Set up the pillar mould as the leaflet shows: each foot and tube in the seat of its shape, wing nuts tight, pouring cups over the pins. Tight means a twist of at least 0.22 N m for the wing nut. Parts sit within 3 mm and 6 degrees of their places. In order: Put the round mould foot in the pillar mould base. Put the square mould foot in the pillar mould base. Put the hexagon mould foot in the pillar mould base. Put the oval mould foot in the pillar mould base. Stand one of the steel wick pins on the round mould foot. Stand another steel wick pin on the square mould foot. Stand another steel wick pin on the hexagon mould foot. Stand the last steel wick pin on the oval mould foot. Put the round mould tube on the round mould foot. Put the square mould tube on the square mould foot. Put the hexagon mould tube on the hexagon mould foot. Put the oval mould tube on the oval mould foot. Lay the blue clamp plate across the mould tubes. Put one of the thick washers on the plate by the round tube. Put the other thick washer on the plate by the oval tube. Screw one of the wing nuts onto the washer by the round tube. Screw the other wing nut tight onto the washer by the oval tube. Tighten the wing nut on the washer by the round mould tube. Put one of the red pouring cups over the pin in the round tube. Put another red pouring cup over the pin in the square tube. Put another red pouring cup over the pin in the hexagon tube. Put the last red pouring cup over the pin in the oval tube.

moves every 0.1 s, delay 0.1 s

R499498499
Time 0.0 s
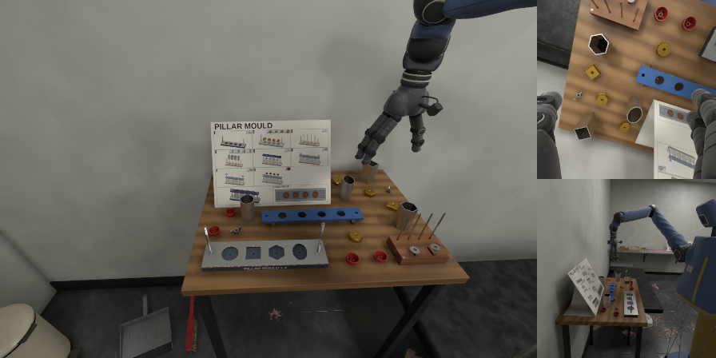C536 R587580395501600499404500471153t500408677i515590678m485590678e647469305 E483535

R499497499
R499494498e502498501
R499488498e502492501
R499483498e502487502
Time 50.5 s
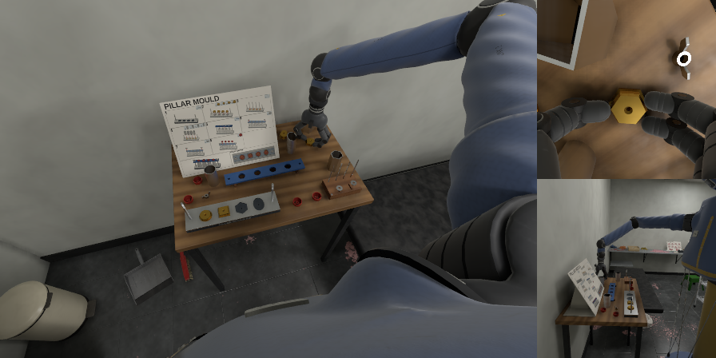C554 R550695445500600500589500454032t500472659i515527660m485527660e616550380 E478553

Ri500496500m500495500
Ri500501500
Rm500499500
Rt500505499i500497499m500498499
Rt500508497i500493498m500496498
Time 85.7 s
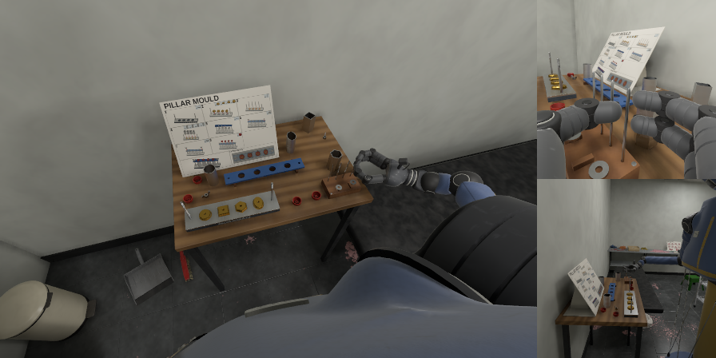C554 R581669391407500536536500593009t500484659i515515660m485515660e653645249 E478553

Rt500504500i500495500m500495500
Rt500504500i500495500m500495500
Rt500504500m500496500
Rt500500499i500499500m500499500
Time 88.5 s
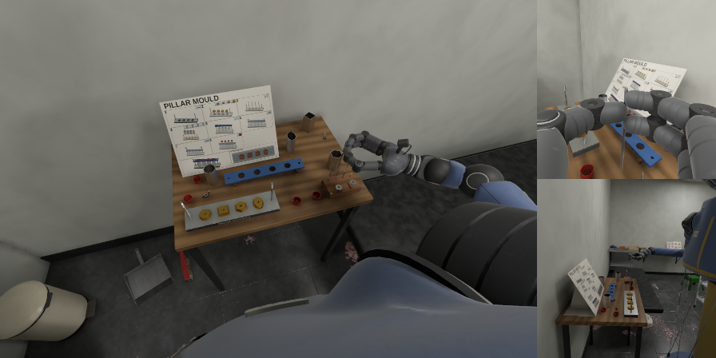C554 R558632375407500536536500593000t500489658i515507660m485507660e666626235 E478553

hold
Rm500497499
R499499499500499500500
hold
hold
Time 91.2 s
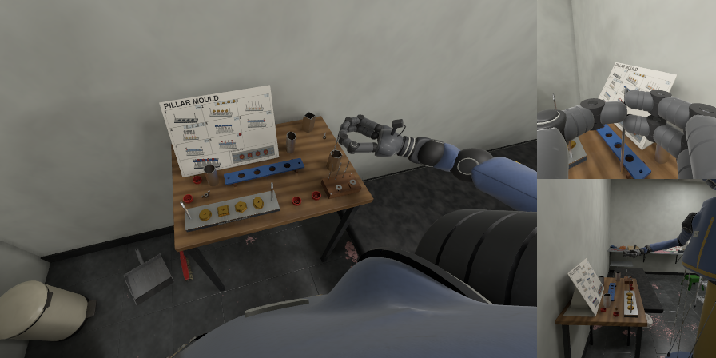C554 R555625388407501537537503593000t500489658i515507660m485507660e685589260 E478553

R486496504e505475526
R485496504500499500500e504474529
R485496503e502474530
R484497502499499500500e500475531
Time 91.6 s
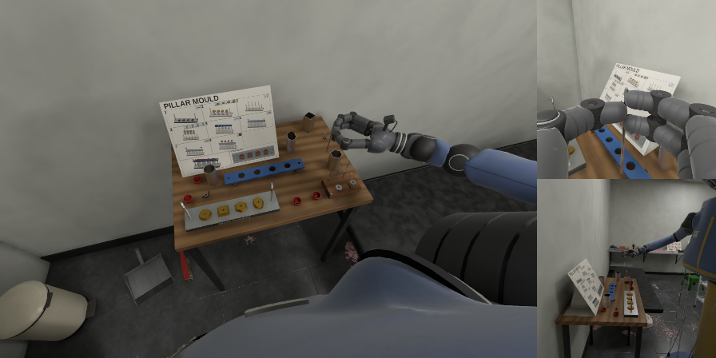C554 R549624390407502536536504593000t500489658i515507660m485507660e687577273 E478553

R483497501499499501500e500475531
R482497501500499501500e498477532
R482497501500499500500e496478532
R481498500500498500500e495480532
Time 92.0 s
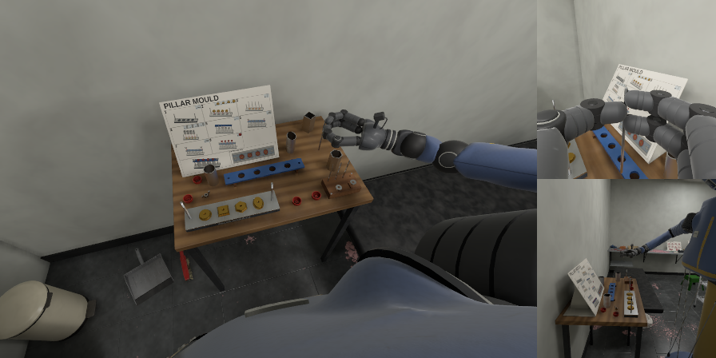C554 R542623391406501534534505594000t500489658i515507660m485507660e686566287 E478553

R481499499e494482531
R481498498500499500500e493485528
R480499497499499500500e492488527
R479499497499498500500e491489528
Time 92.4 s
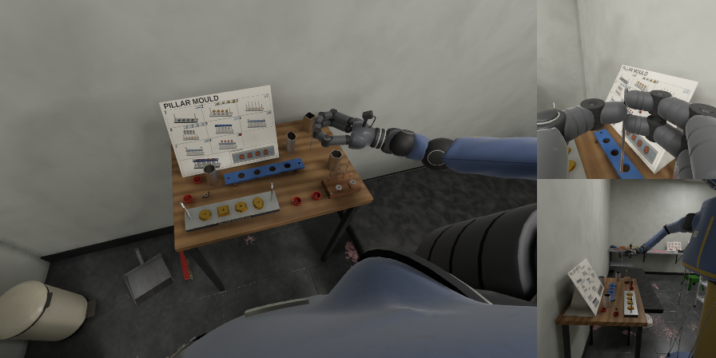C554 R534623391405502532532506595000t500489658i515507660m485507660e683559300 E478553

R478500497
R478500497500498500500
R477501495
R475500495499498500500
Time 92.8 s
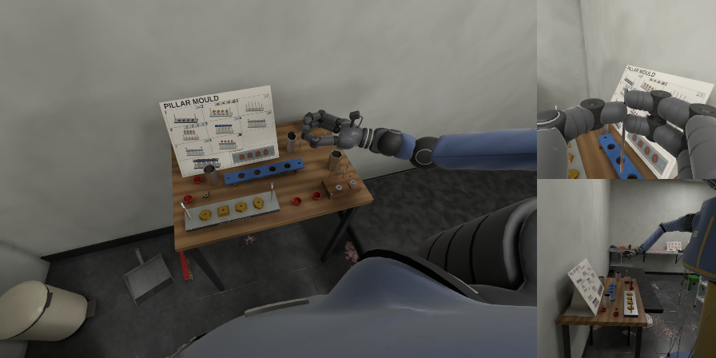C554 R526624391404502530530507595000t500489658i515507660m485507660e680557309 E478553

R473501493499498500500
R471501492500498500500e487501524
R470502490500498500500e487505523
R467502488499498500500
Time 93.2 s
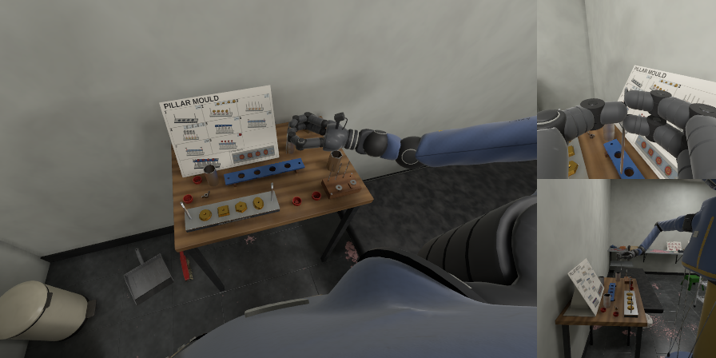C554 R514625388404502526527507596000t500489658i515507660m485507660e673556323 E478553

R465502487499498500500
R465502486499498500500
R467502485e483510523
R468502484500498500500e486511520
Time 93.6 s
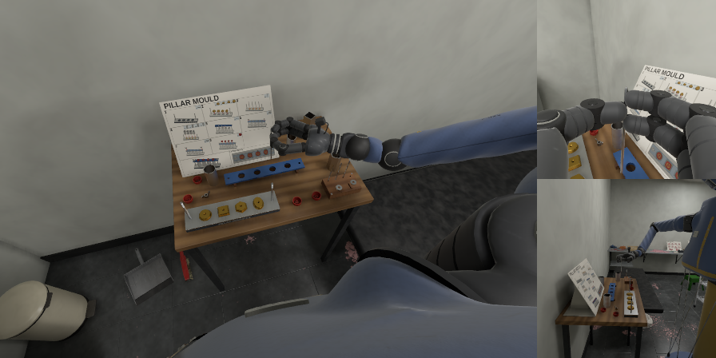C554 R501627384403503524524509597000t500489658i515507660m485507660e667558333 E478553

R471502484
R473502484499499500500
R474502484499499500500
R476501485
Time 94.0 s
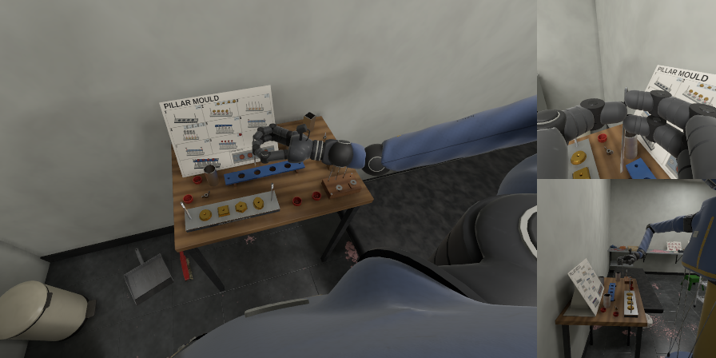C554 R487628377402503522522510597000t500489658i515507660m485507660e658564345 E478553

R479501486500499500500
R482501486
R483500487499499500500
R485500489
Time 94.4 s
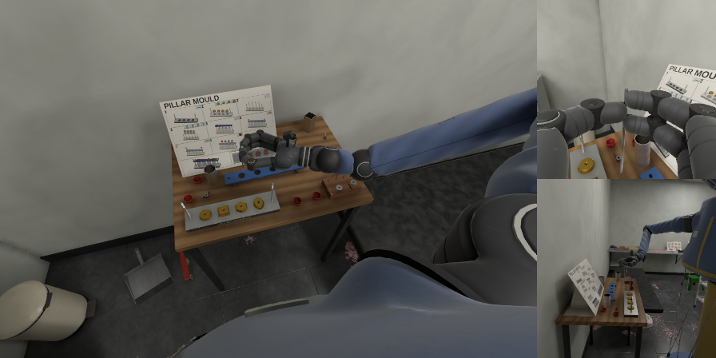C554 R478629372402503520521510597000t500489658i515507660m485507660e653568351 E478553

R487500490
R490500491
R492499493
R494499495
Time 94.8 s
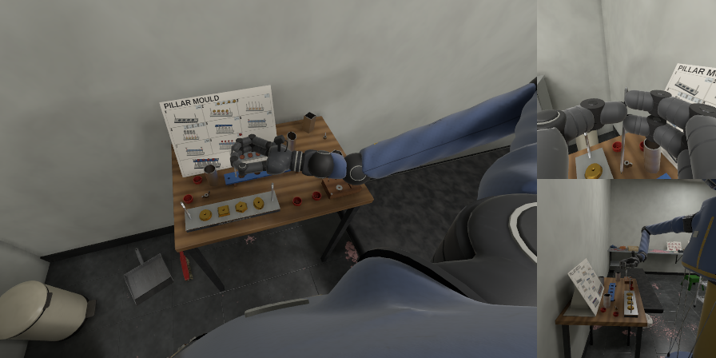C554 R473630368402503520520511597000t500489658i515507660m485507660e649570354 E478553

R496499496
hold
R499499498
hold
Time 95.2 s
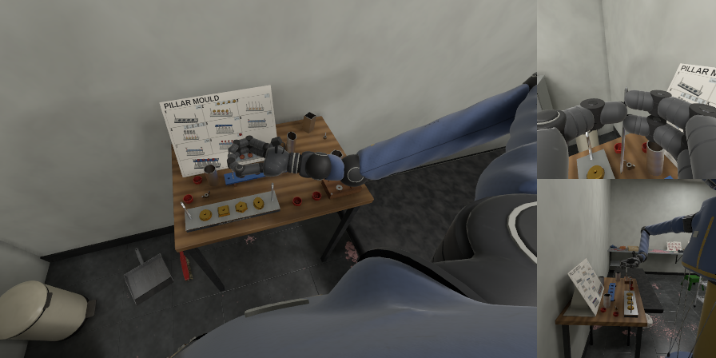C554 R472630367402503520520511597000t500489658i515507660m485507660e649570354 E478553

hold
R499495498
R497493497
R490499493501499500500
R482508488502497500500
R474518483503496500500
